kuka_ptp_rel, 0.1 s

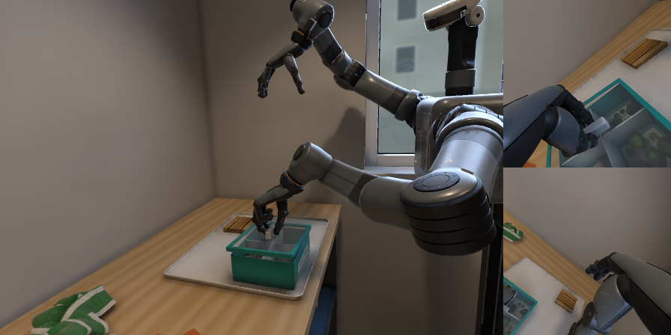R joints 115 42 -58 79 -99 102 -120, 504 51 477, 0 0 -100, 100 0 0, 96, tips 17 -13 122, 29 106 123, 6 107 125, -18 107 121. L joints 25 74 -40 138 33 -73 69, 506 201 114, 4 0 -100, -100 0 -4, 9, tips 16 -32 124, 24 -57 126, 6 -58 124, -13 -42 57. Torso joints 671. Base. Camera 271 928 427, 35 -92 -19, -94 -35 -6

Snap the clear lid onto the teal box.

L: PTP_REL {A1 -0.59, A2 -0.17, A3 0.32, A4 -0.06, A5 -0.24, A6 0.55, A7 0.77}
L: GRIP(0.0)
